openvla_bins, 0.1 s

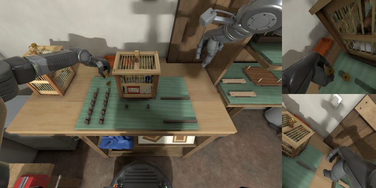R 231 -130 443, 0 62 79, 0 -79 62, 30, tips 15 24 125, 24 69 125, 6 69 125, -10 40 66, -21 39 60. L -222 -125 754, 0 62 79, -50 68 -54, 10, tips 15 -29 124, 16 -63 125, 7 -44 65, -10 -41 57, -21 -40 52. Base. Head 0 50. Camera 1396, 0 -62 -79

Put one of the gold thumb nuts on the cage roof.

128 128 128 128 128 128 80 128 128 128 128 128 128 128 128 128 128 128 128 128 128 128 128 116 113 128 128 128 0 128 128 128 128 128 128 128 128 128 128 128 128 128 128 128 128 128 128 128 128
